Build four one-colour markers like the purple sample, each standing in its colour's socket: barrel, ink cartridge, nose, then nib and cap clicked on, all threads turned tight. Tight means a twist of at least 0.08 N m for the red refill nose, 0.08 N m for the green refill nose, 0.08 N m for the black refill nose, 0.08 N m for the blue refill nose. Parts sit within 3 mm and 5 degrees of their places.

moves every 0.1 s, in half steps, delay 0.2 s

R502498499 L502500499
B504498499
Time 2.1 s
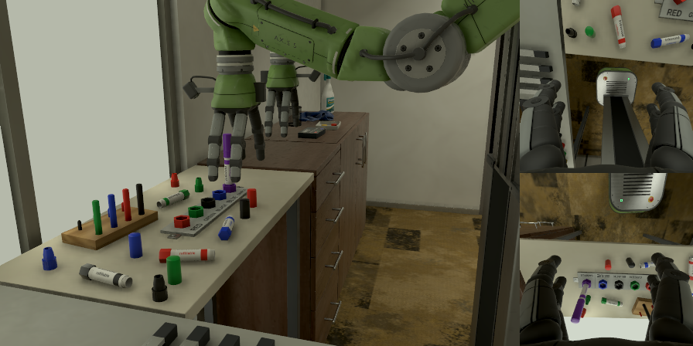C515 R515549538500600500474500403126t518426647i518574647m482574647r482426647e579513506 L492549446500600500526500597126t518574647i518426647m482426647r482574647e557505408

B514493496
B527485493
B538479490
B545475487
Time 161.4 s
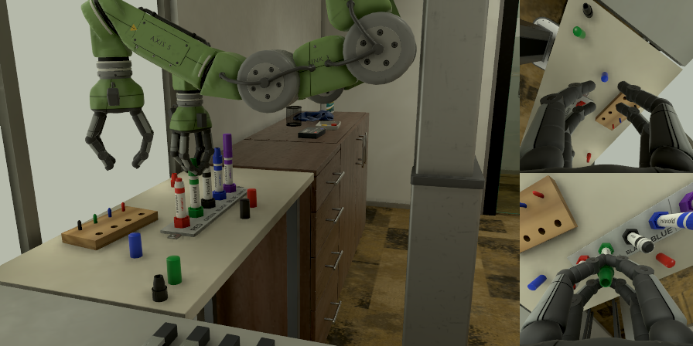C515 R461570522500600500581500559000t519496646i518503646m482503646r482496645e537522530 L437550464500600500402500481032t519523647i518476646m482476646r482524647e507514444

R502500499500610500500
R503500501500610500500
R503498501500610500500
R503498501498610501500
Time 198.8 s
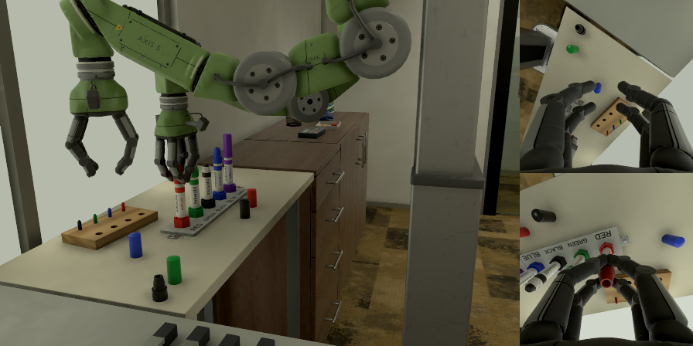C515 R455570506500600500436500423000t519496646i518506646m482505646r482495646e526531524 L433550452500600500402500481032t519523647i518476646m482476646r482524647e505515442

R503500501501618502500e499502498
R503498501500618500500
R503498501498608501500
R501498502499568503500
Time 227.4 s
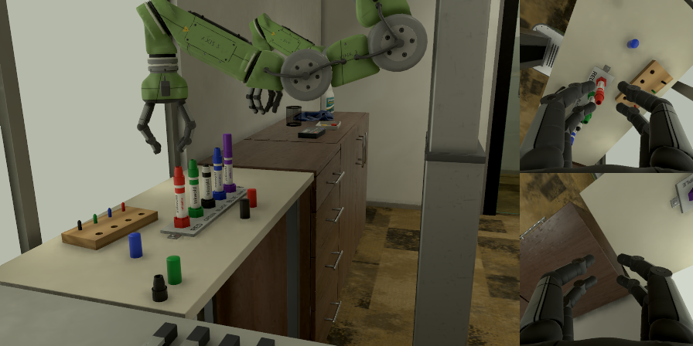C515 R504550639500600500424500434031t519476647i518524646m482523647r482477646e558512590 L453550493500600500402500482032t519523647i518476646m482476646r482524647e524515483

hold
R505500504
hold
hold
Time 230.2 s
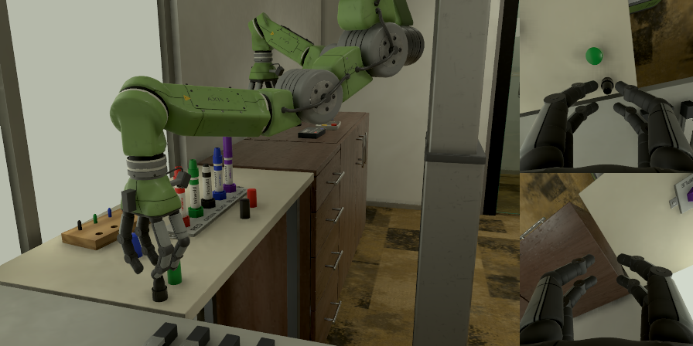C515 R504550639500600500425500434031t519476647i518524646m482523647r482477646e558512590 L458585426500600500583500444024t519520646i518480647m482480647r482519647e523523467

L502510499e499492498
L503524498
L504536500
L504542500
L502534499
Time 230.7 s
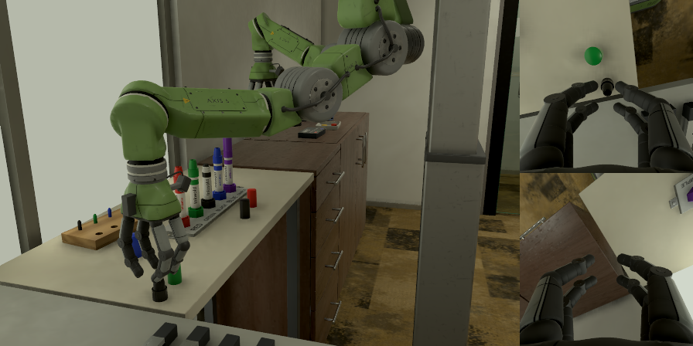C515 R504550639500600500425500434031t519476647i518524646m482523647r482477646e558512590 L458588426500600500583500444024t519520646i518480647m482480647r482519647e523522467

L502524499
L503514501
L503506501
hold
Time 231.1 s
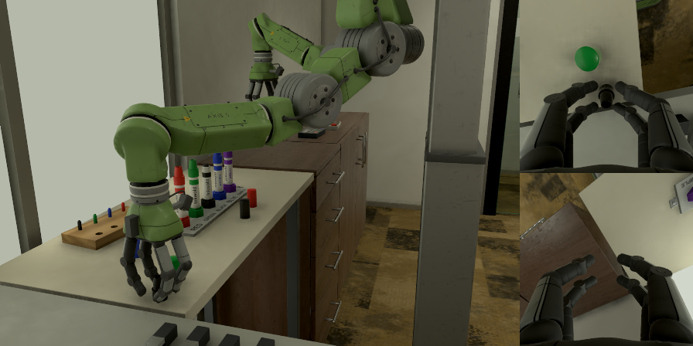C515 R504550639500600500425500434031t519476647i518524646m482523647r482477646e558512590 L458596426500600500583500444024t519520646i518480647m482480647r482519647e523525466

hold
hold
Lt500496500i500505500m500505500r500495500
hold
Lt500496500i500505500m500505500r500494500
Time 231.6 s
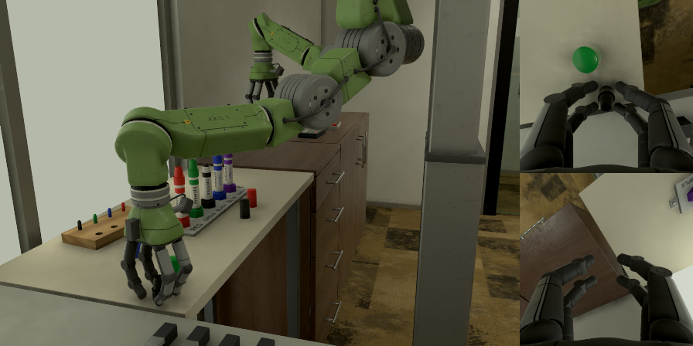C515 R504550639500600500425500434031t519476647i518524646m482523647r482477646e558512590 L458597426500600500583500444024t519520646i518480647m482480647r482519647e523525466

Lt500496500i500505500m500505500r500494500
Lt500496500i500505500m500505500r500494500
Lt500496501i500505500m500505500r500494500
Lt500496501i500505500m500505500r500494500
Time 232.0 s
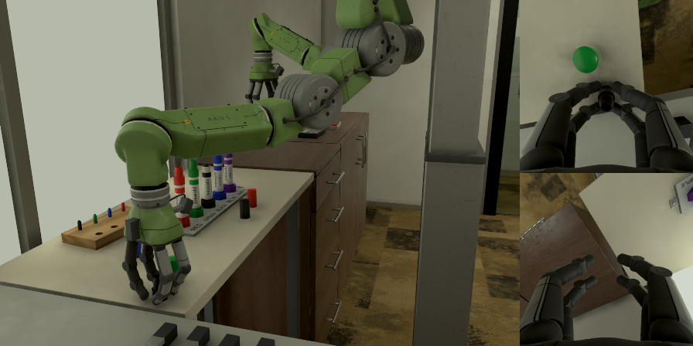C515 R504550639500600500425500434031t519476647i518524646m482523647r482477646e558512590 L458597426500600500583500444012t519514646i518486647m482486647r482512647e523525467

Lt500495500i500505500m500505500r500494500
Lt500494500i500505500m500505500
Lt500497498i500504498m500504498r500496498
Lt500493497i500510496m500510496r500489495
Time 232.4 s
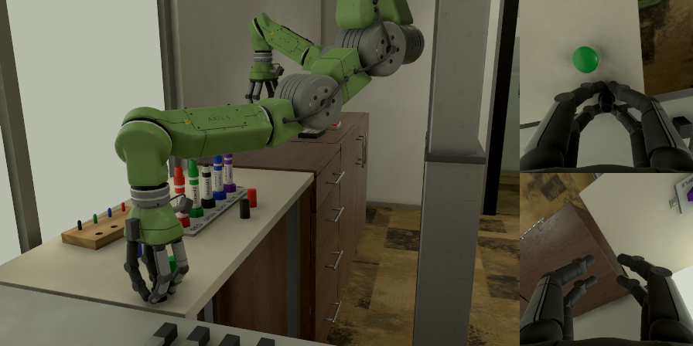C515 R504550639500600500425500434031t519476647i518524646m482523647r482477646e558512590 L458597426500600500583500444001t519508647i518492647m482492647r482506647e523525467

Lt500492497i500511495m500511495
Lt500494498i500508497m500509496r500491496
Li500509497m500510496r500490496
Lt500494497i500509496
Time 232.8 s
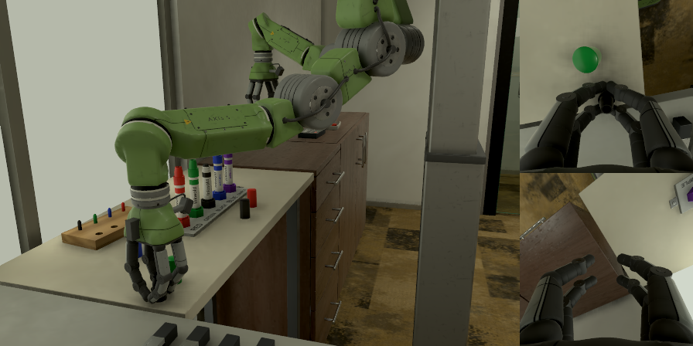C515 R504550639500600500425500434031t519476647i518524646m482523647r482477646e558512590 L458597426500600500583500444000t519506646i518494646m482493647r482505647e523525467

hold
Li500510495m500511495r500489495
L501490502
L500476500t499493497i500511495m500512495r500488494
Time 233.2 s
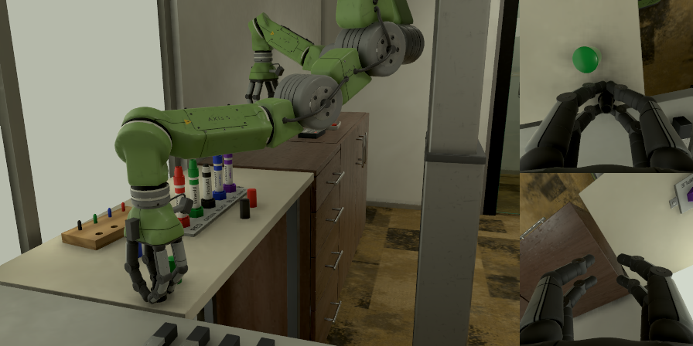C515 R504550639500600500425500434031t519476647i518524646m482523647r482477646e558512590 L458597426500600500583500444000t519506646i518494647m482493647r482505647e523525467

L500456504500498500500t499492496i500512494m500513494r500487493
L501432513500496500500
L498418536500486500500t500491496i500513494m500514493r500486493
L494412564502472499500t500490495i500515493m500516492r500484492
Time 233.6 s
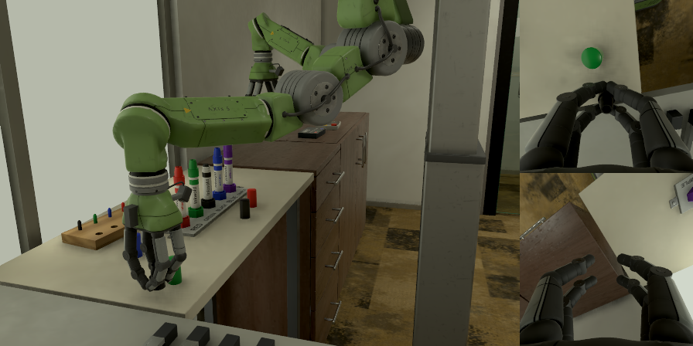C515 R504550639500600500425500434031t519476647i518524646m482523647r482477646e558512590 L458590427500600500583500445000t518506646i518494646m482493647r482504647e524524467

L486418590502464499500t500489495i500516492m500518492r500483492
L474430604502458499500r500483491e498478524
L466446611502458499500e487492522
L462458616502458499500m500517491e480492521
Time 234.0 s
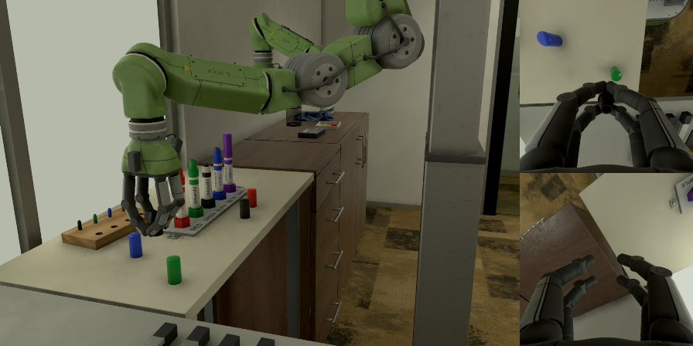C515 R504550639500600500425500434031t519476647i518524646m482523647r482477646e558512590 L455571442499600500593500464000t518505646i518495646m482494647r482504647e526516471

L470464621502460499500e481490523
Re500498500 L486470625502462499500e489500525
L508474626503462501500e504504526
L530476624503464501500e518500526
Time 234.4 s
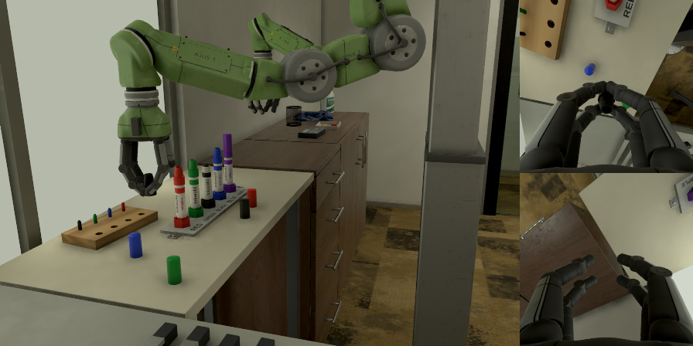C515 R504550639500600500425500434031t519476647i518524646m482523647r482477646e558512590 L448563468500600499600500494000t519505646i518495646m482494647r482505647e523514476

L547478621502464499500
L558482617502462499500
L558484617502460499500
L552484618502456499500
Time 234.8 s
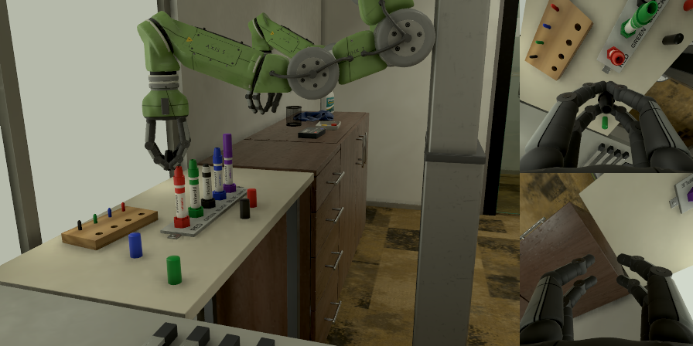C515 R504550639500600500425500434031t519476647i518524646m482523647r482477646e558511590 L455557495500600499598501521000t519505646i518495646m482494647r482505647e528514482

L539490621503454498500
L527498624503454498500
L517512614502462499500
L512528591503476501500
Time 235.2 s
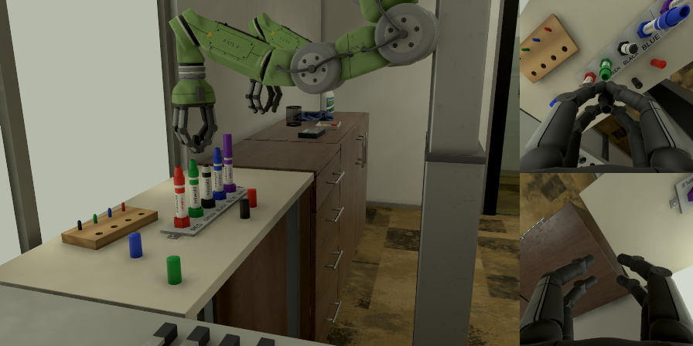C515 R504550639500600500425500434031t519476647i518524646m482523647r482477646e558511590 L464555521500600499585500552000t519505646i518495646m482494647r482505647e531512486

L507536559503486501500
L505538527
L503530510
L503518501
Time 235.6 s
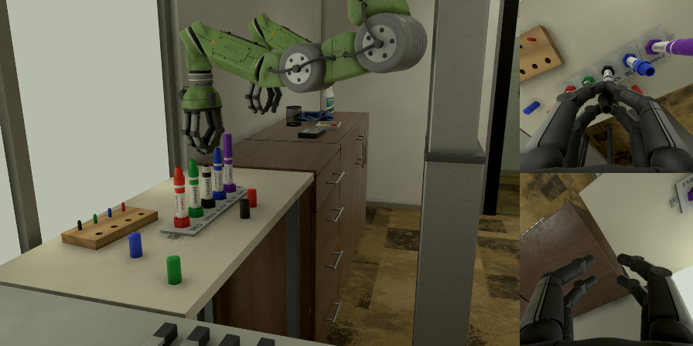C515 R504550639500600500425500434031t519476647i518524646m482523647r482477646e558511590 L466561538500600499576500565000t519505646i518495646m482494647r482505647e527512493

hold
L501502497
hold
hold
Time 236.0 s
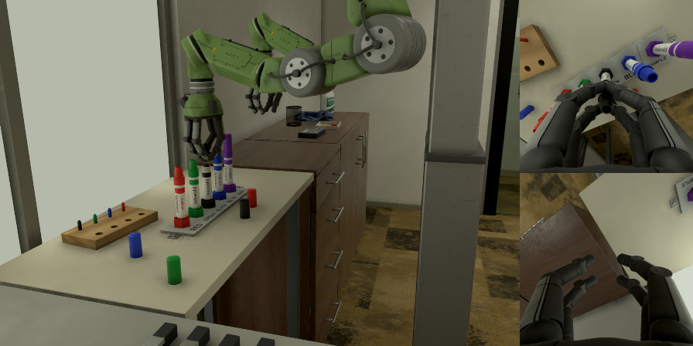C515 R504550639500600500425500434031t519476647i518524646m482523647r482477646e558511590 L466565539500600500576500565000t519505646i518495646m482494647r482505647e527514493

hold
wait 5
L502506496e502492499
L502514496
L502518496
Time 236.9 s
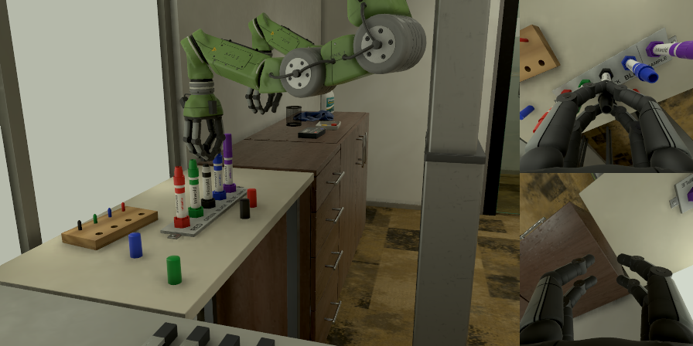C515 R504550639500600500425500434031t519476647i518524646m482523647r482477646e558511590 L466565539500600500576500565000t519505646i518495646m482494647r482505647e527514493

L501518497499500498500
L501512497
L502506499
hold
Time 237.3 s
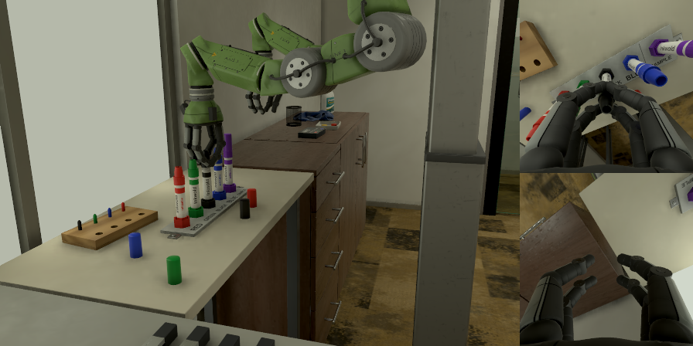C515 R504550639500600500424500434031t519476647i518524646m482523647r482477646e558511590 L466569538501600499576500565000t519505646i518495646m482494647r482505647e527514493

hold
hold
Lt500492497i500512495m500512495r500487494
hold
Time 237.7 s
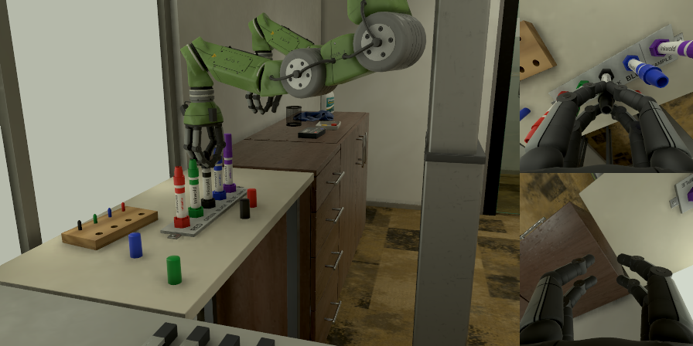C515 R504550639500600500425500434031t519476647i518524646m482523647r482477646e558511590 L466569538501600499576500565000t519505646i518495646m482494647r482505647e527514493

Lt500492496i500512494m500513494
L501502497501508502500t500490495i500515492m500516492r500484492
L501502497501548502500t500489494i500517491m500518491r500482491
L503500498501592502500
L503500498503612501500
L501500497500614500500
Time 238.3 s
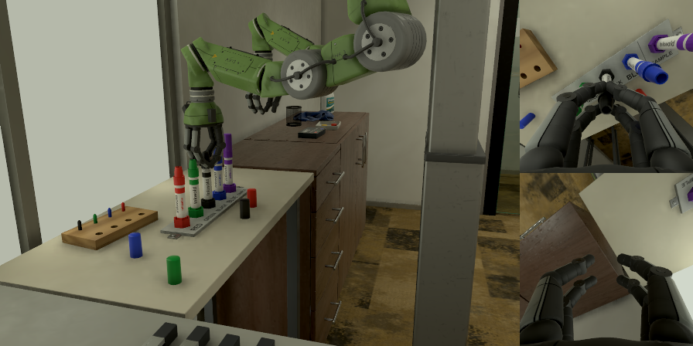C515 R504550639500600500425500434031t519476647i518524646m482523647r482477646e558511590 L466569538500600500585500553000t519505646i518494646m482494647r482505647e528515492

L501500497500614500500
L503500498500616500500
L501500497500614500500
L501500497500614500500
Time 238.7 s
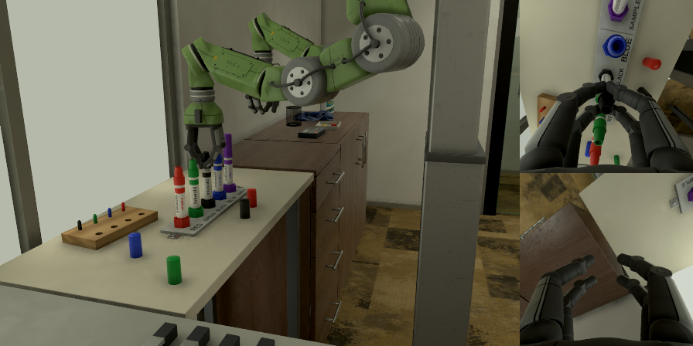C515 R504550639500600500425500434031t519476647i518524646m482523647r482477646e558511590 L466570538500600500595500470000t519505646i518494646m482494647r482505647e528519492

L501500497500616500500
L501500497500616500500
L501500497500614500500
L501500497500614500500
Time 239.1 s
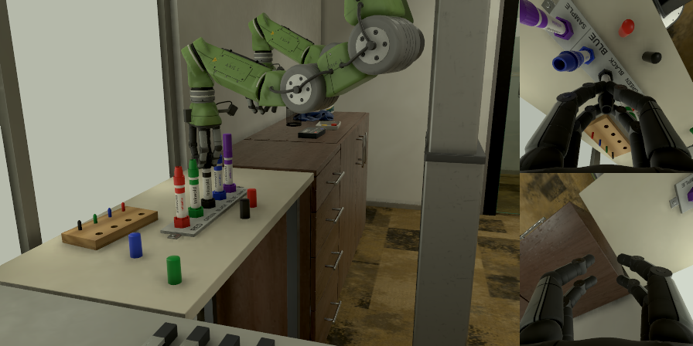C515 R504550639500600500425500434031t519476647i518524646m482523647r482477646e558511590 L466570538500600500538500408000t519505646i518494646m482494647r482505647e527522493

L501500497500614500500
L502500499500614500500
L502500499500616500500
L501500497500616500500
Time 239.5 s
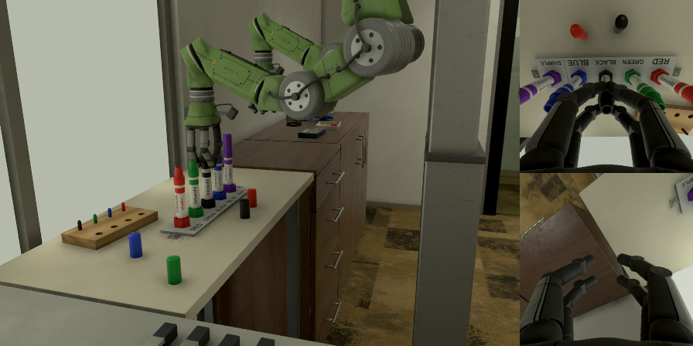C515 R504550639500600500425500434031t519476647i518524646m482523647r482477646e558511590 L466570538500600500454500411000t519505646i518494646m482494647r482505647e526525493

L501500497500614500500
L502500499501614502500
L502500499501616502500e497506502
L502500499500614500500e497496502
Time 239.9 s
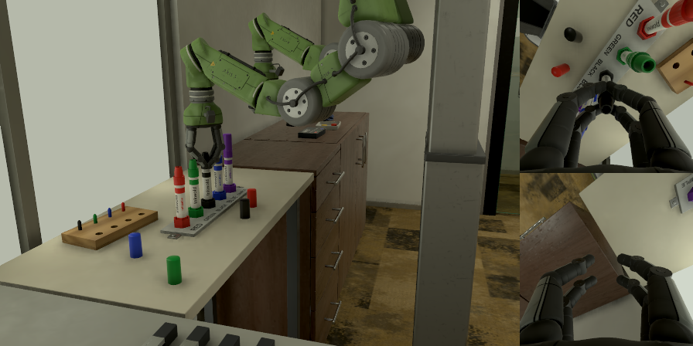C515 R504550639500600500425500434031t519476647i518524646m482523647r482477646e558511590 L466570538500600500402500479000t519505646i518494646m482494647r482505647e525529494

L502500499500614500500e497498502
L502500499500614500500e497502502
L502500499501616502500
L502500499501608502500
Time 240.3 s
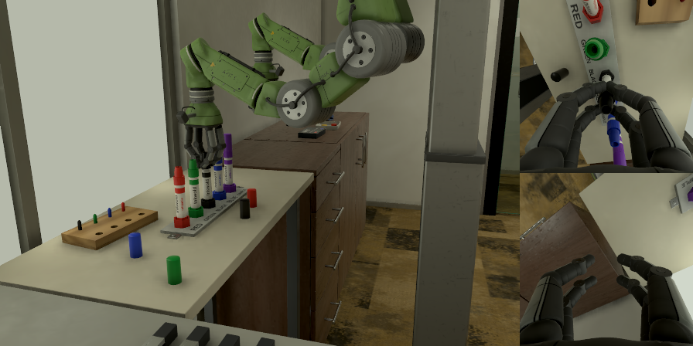C515 R504550639500600500425500434031t519476647i518524646m482523647r482477646e558511590 L466570538500600500421500561000t519505646i518494646m482494647r482505647e525529494

L501500497500566500500
L501500497500522500500
hold
Lt500492497i500512495m500513494r500487494
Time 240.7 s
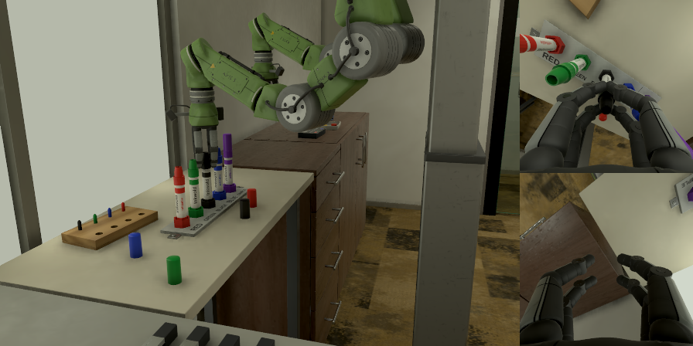C515 R504550639500600500425500434031t519476647i518524646m482523647r482477646e558511590 L466570538500600500481500598000t519505646i518494646m482494647r482505647e525531494

L502500499500500500500m500512494
Lt500496498i500507497m500508496r500492496
Lt500503499i500499498m500499498r500502498
L501500497t500508500i500493500m500493500r500508500
Lt500508500i500492500m500493500r500508500
Lr500507501
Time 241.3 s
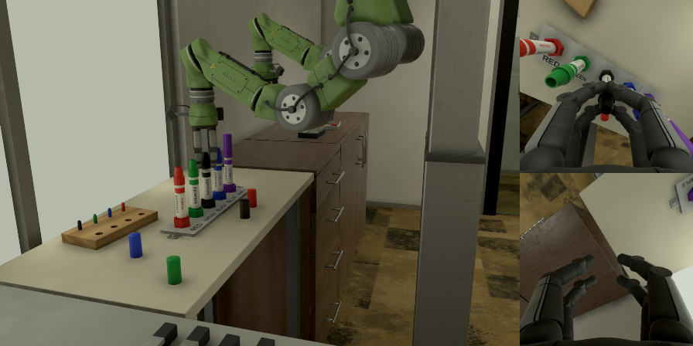C515 R504550639500600500425500434031t519476647i518524646m482523647r482477646e558511590 L466570538500600500483500599000t519506646i518494646m482493646r482506647e525531494

Lt499504500r500505500
Lt499501500
L502498499500492500500r500501500
L503498498500452500500t500499500
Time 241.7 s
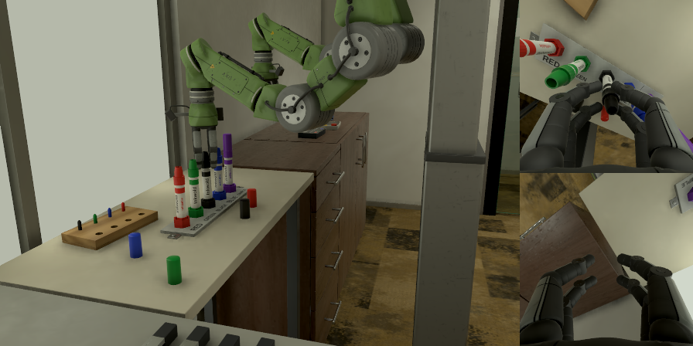C515 R504550639500600500425500434031t519476647i518524646m482523647r482477646e558511590 L466570538500600500483500598012t519514646i518486646m482487646r482514647e525532494

L502498496500408500500r500499500
L502498496500388500500
L502498499500384500500
L502500499500384500500
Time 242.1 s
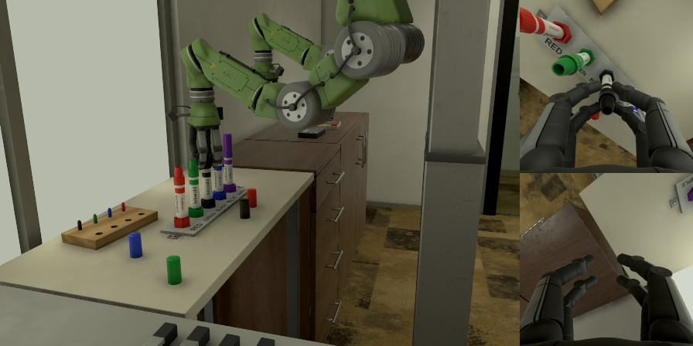C515 R504550639500600500425500434031t519476647i518524646m482523647r482477646e558511590 L466570538500600500449500586013t518514646i518486646m482486646r482515647e525530494

L502500499500386500500
L502498499500386500500
L502498499500384500500
L501500497500384500500
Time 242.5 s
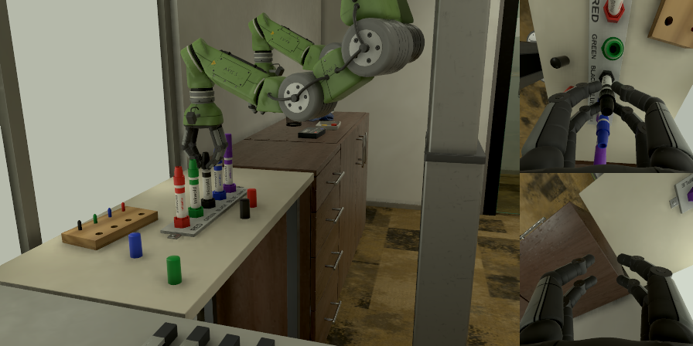C515 R504550639500600500425500434031t519476647i518524646m482523647r482477646e558511590 L466570538500600500401500515012t518514646i518486646m482486646r482514646e526525493

L501500497500386500500
L502498499500384500500e502490499
L502498499500384500500
L501498497500386500500
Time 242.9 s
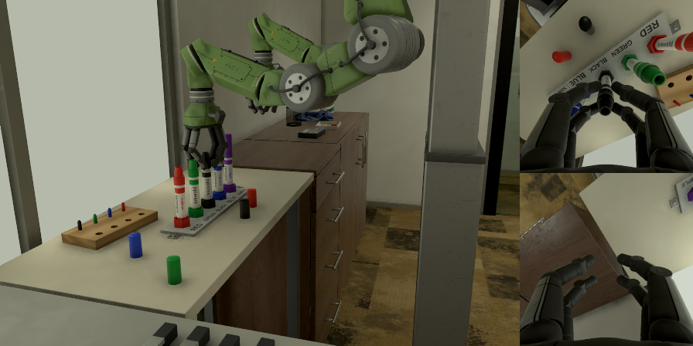C515 R504550639500600500425500434031t519476647i518524646m482523647r482477646e558511590 L466570538500600500425500433012t518514646i518486646m482486646r482514646e527521493

L502498499500386500500
L503500498500384500500
L502498499500384500500e502490499
L501498497500386500500
